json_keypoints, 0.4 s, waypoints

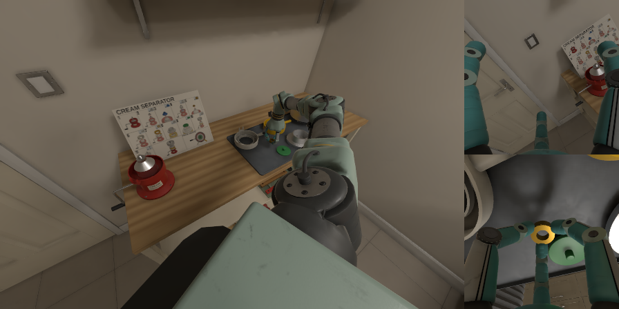R 318 -750 49, 1 -2 -100, -95 -32 -1, 25, tips 0 -19 146, 19 11 146, -18 11 146. L 441 184 518, 80 -60 -9, -60 -80 3, 142, tips 0 82 147, 71 -41 147, -71 -41 147. Base. Head -52 45. Camera 74 -66 623, 43 -55 -71, -79 -62 0
{"right": {"points": [316.2, -747.7, 168.8, 339.3, -743.0, 49.0, 296.5, -757.6, 48.7], "thumb": [0.0, -19.1, 146.2], "index": [18.8, 11.0, 145.7], "middle": [-18.0, 10.7, 146.0]}, "left": {"points": [344.8, 255.5, 529.2, 392.4, 119.0, 520.6, 488.8, 249.2, 515.5], "thumb": [0.0, 82.0, 146.6], "index": [71.1, -41.0, 146.5], "middle": [-71.1, -41.0, 146.5]}, "base": [0.0, 0.0, 0.000], "head": [-0.906, 0.787]}

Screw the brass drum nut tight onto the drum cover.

{"right": {"points": [389.5, -648.8, 233.3, 425.5, -668.7, 119.6, 403.0, -689.3, 120.2], "thumb": [0.0, -3.2, 138.6], "index": [0.4, -0.6, 135.7], "middle": [2.1, -1.0, 134.5]}, "left": {"points": [344.8, 255.9, 529.0, 392.3, 119.3, 520.7, 488.8, 249.5, 515.3]}, "base": [-0.1, 0.0, 0.000], "head": [-0.905, 0.787]}
